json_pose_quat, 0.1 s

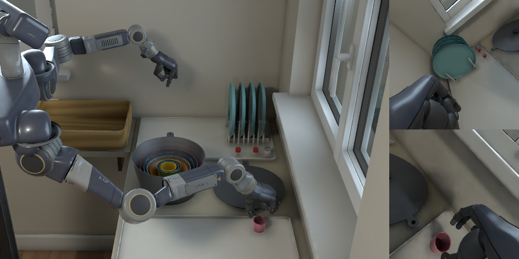R 733 -221 80, 4 0 -100, 100 8 4, 54, tips 15 12 124, 24 81 125, 6 81 125, -10 40 66, -22 39 59. L 573 439 242, 0 0 -100, -98 18 0, 0, tips 21 -44 80, 17 -47 124, 6 -44 75, -10 -40 66, -22 -39 60. Base. Camera 167 -1486 1206, 22 83 -51, 97 -26 1
{"right": {"position": [0.733, -0.221, 0.080], "rotation": [0.013, 0.677, 0.736, 0.011], "gripper": 0.054, "thumb": [0.015, 0.012, 0.124], "index": [0.024, 0.081, 0.125], "middle": [0.006, 0.081, 0.125], "ring": [-0.010, 0.040, 0.066], "little": [-0.022, 0.039, 0.059]}, "left": {"position": [0.573, 0.439, 0.242], "rotation": [0.001, 0.642, -0.767, 0.002], "gripper": 0.000, "thumb": [0.021, -0.044, 0.080], "index": [0.017, -0.047, 0.124], "middle": [0.006, -0.044, 0.075], "ring": [-0.010, -0.040, 0.066], "little": [-0.022, -0.039, 0.060]}, "base": [0.000, 0.000, 0.000]}

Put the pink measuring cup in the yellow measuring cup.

{"right": {"position": [0.732, -0.221, 0.073], "ring": [-0.010, 0.040, 0.065], "little": [-0.021, 0.039, 0.059]}, "left": {"position": [0.573, 0.440, 0.242], "index": [0.017, -0.047, 0.125], "middle": [0.006, -0.044, 0.074], "little": [-0.022, -0.039, 0.059]}}
